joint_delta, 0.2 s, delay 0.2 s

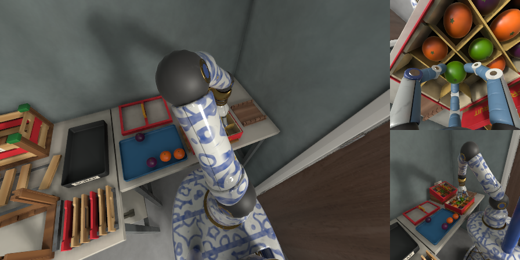R joints -37 32 -64 122 37 50 -69, 419 -97 59, -1 0 -100, 94 35 -1, 39, tips 0 -27 145, 24 14 146, -24 14 146. Torso joints 480. Base. Head -16 56. Camera 8 132 672, 54 -15 -83, -27 -96 0

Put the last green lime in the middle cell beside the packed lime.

R500499502501503497499499t500499500i500500500m500500500 B500500500
